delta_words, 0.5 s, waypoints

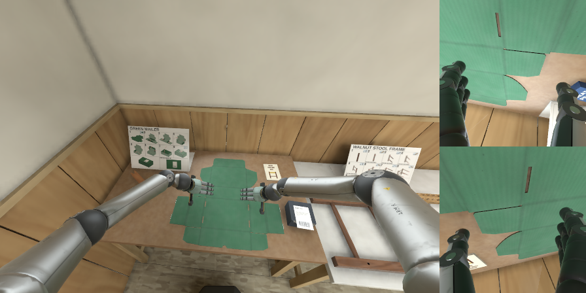R 202 831 466, -16 89 42, -98 -18 0, 126, tips 0 -75 145, 23 74 147, 0 74 147, -23 74 147. L -118 801 493, 22 89 39, -97 16 17, 126, tips 0 76 145, 23 -74 147, 0 -74 147, -23 -74 147. Base. Head 0 43. Camera 1661, 0 68 73, 100 0 0

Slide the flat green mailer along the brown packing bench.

Rt500500500i500500500m500500500r500500500 L down 30 away 3 tipaway 0 B500500500
